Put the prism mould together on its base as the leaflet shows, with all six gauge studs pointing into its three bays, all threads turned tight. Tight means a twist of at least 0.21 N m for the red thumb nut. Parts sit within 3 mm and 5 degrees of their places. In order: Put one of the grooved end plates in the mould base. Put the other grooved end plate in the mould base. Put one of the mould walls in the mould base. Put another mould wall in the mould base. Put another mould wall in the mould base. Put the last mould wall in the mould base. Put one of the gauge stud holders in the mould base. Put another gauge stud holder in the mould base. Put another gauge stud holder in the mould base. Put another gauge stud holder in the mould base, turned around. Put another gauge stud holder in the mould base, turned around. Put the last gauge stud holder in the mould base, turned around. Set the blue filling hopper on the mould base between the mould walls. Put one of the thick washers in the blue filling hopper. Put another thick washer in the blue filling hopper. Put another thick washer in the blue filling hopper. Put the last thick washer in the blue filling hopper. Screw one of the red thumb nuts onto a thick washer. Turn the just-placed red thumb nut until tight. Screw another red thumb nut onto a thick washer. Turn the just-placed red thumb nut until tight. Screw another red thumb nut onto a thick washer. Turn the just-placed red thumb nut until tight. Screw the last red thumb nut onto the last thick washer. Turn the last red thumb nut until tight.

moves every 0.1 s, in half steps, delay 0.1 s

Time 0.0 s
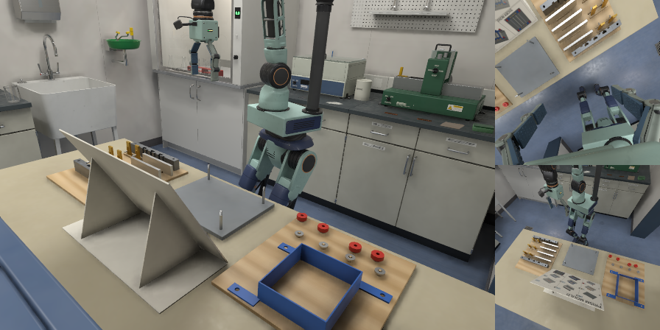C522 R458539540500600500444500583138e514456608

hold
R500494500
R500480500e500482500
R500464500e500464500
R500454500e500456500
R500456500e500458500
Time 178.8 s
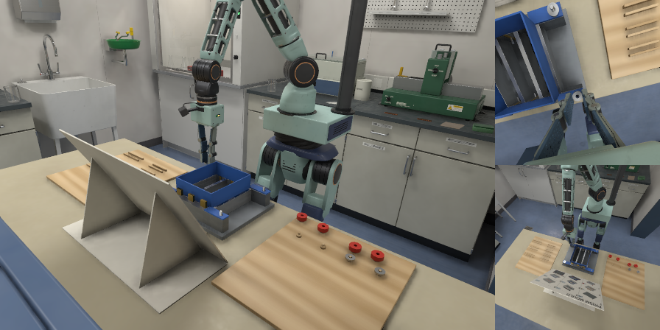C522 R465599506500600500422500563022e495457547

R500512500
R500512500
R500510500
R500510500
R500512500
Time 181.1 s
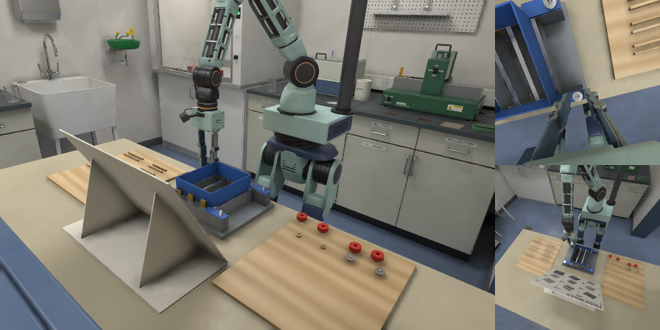C522 R465602507500600500422500563036e494458546

R515430486
R529420469
R555446442
R578482419
R589500408
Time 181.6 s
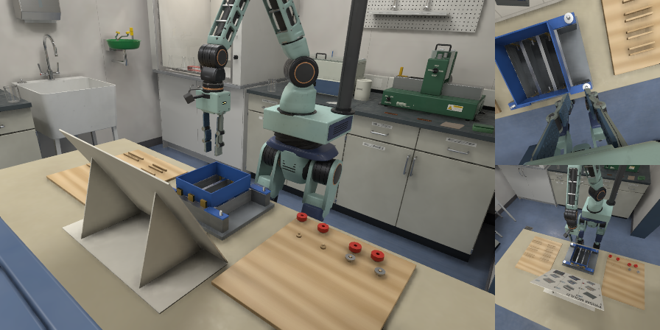C522 R474586497499600499422500563036e507451544

R591502407
R591500407e505510449
R588500410e505512449
R591500407e507516443
R591502407
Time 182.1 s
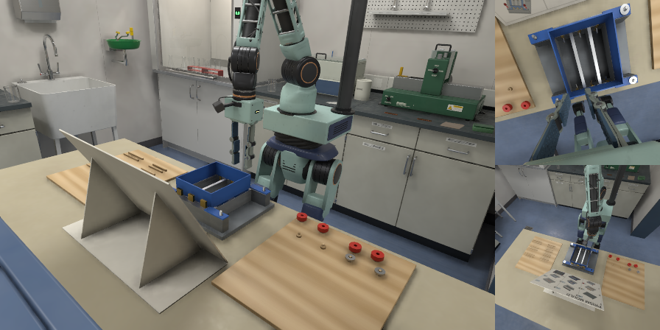C522 R502587469499600500422499563036e510453529

R589502408
R589500408
R591500407
R591500407
R587500408e523538433
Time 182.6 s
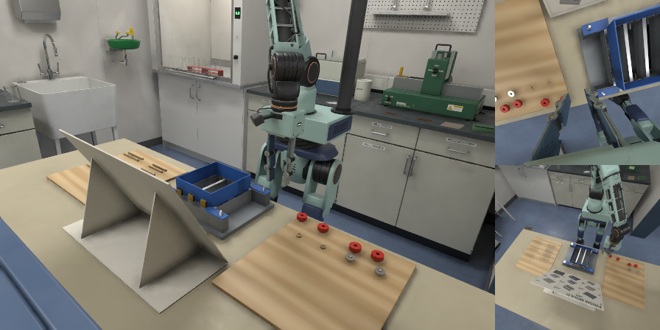C522 R524587445500600500422500563036e516461510

R587500408e526542433
R591500407e534546429
R591502407e542552430
R588508410e547558433
R582516417e548562438
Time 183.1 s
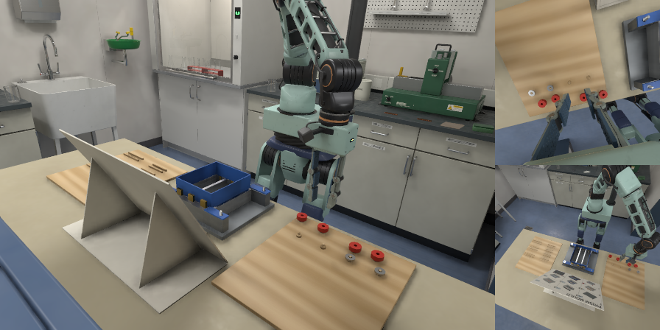C522 R549587420500600500422500563036e526476490

R561538439e537560448
R537562460
R517570480
R504566493
R498552499
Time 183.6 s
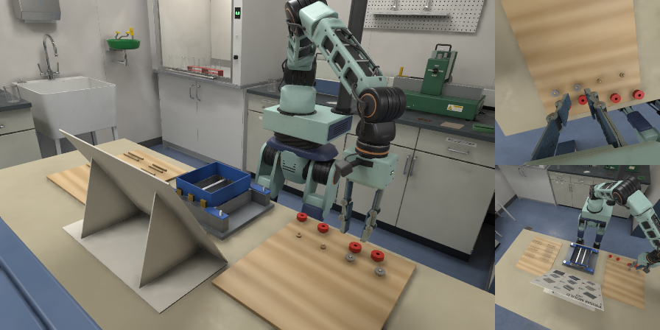C522 R561600407500600500422500563036e533490479

R499538502
R500524500
R500516500
hold
hold
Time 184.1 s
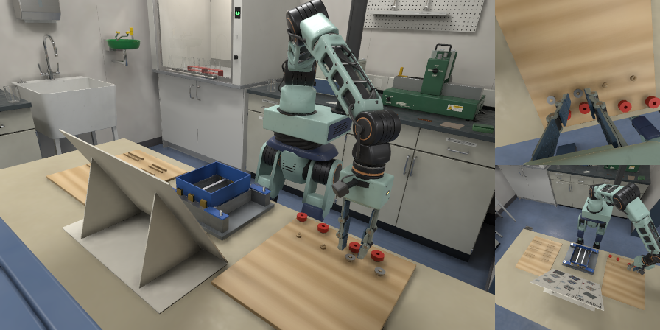C522 R561609407500600499422500563036e533493477

hold
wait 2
R499508502
R499516502
R500520500
R500516500
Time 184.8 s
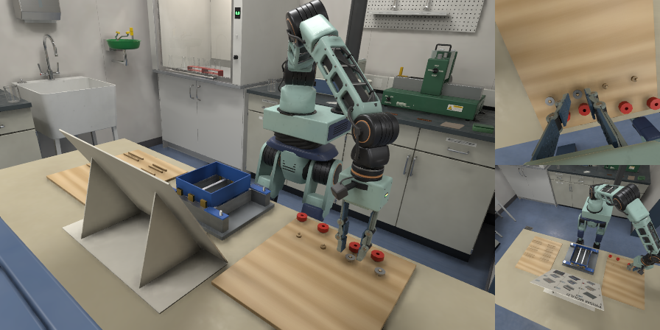C522 R561611408500600499422500563036e533494477

R502510501
R500506500
R500504500
hold
hold
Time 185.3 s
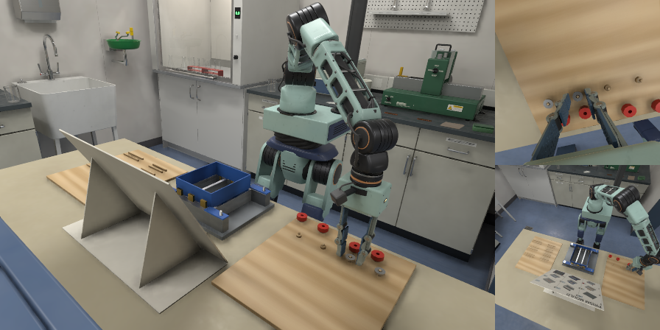C522 R561613408500600499422501563036e534495476

hold
R500500500500500500464
hold
hold
hold
hold
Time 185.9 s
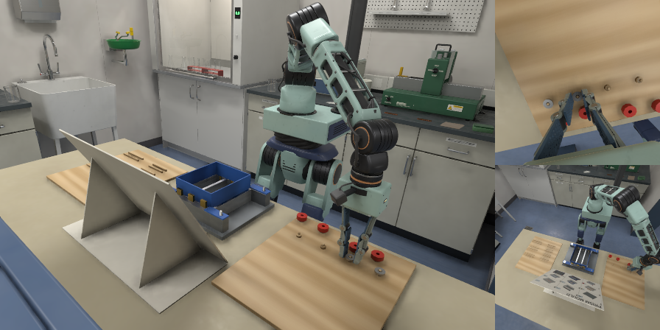C522 R561613408500600499422501563022e534495476

hold
R500488500
R500470500
R500452500
R500440500
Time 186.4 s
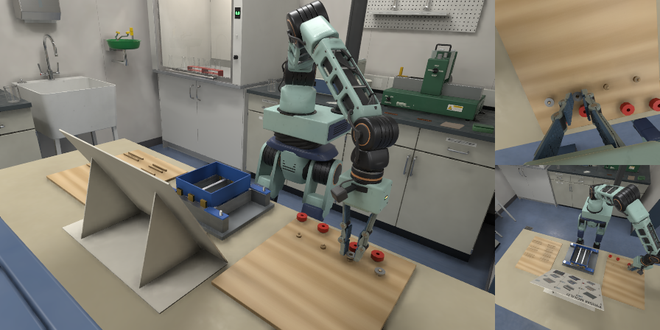C522 R561609408500600499422501563022e533492478

R495434503e490468518
R486428504e485466521
R465432510
R438444517
R410462525
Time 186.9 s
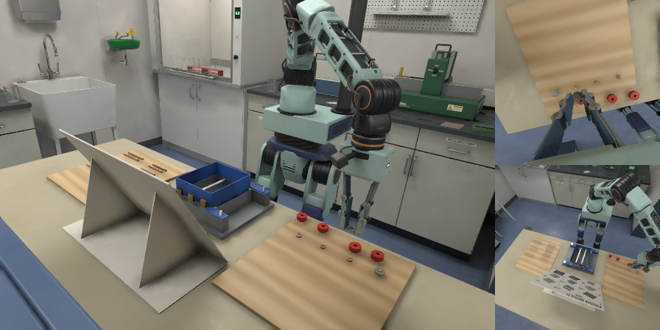C522 R555590409500600499422501563022e528481486

R390484532
R383498534
R381500535e440484536
R382500533502500501500e442490534
R379500536e444492534
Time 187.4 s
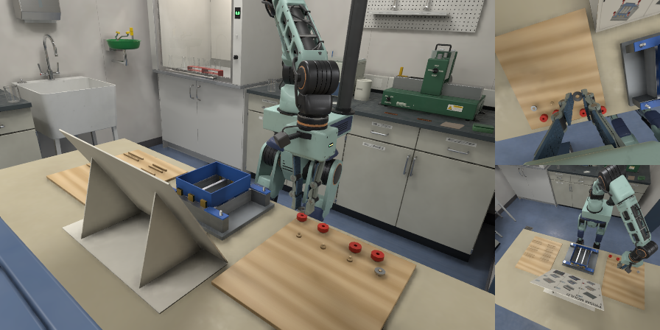C522 R525587418500600499422501563022e512475496

R382500536e449494535
R383500534
R385500533
R388502533
R407514528
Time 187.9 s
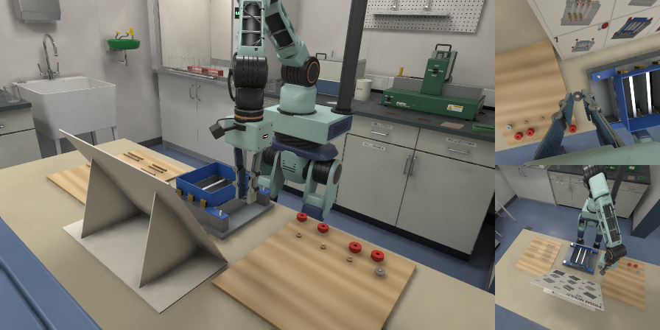C522 R489587429500600499422500563022e498474505

R435532518
R465540510
R487538502
R497528500
R500518500
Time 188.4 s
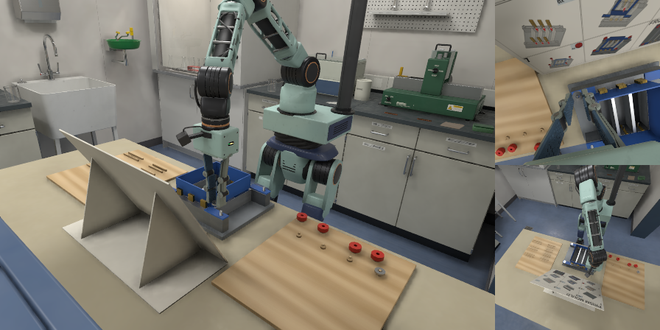C522 R480595432500600500422500563022e494479505

R500508500
hold
R502500501
hold
hold
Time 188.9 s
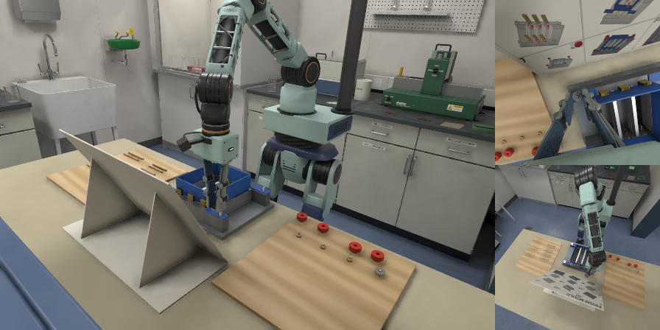C522 R479597432500600500422500563022e494479504

hold
R502500501
R504500501
R507502504
R509502505
R509500505
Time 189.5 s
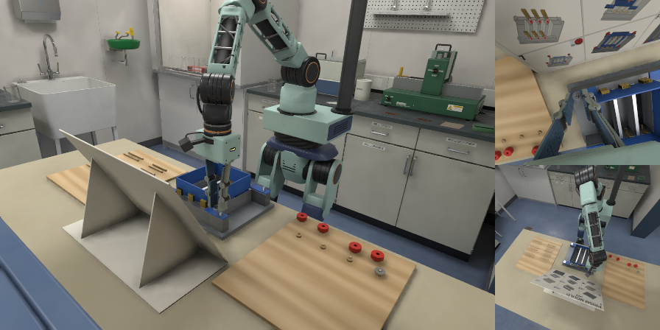C522 R481597433500600500422500563022e494479505

R509502505
R507506504
R504510501
R502512501e492506501
R500512500
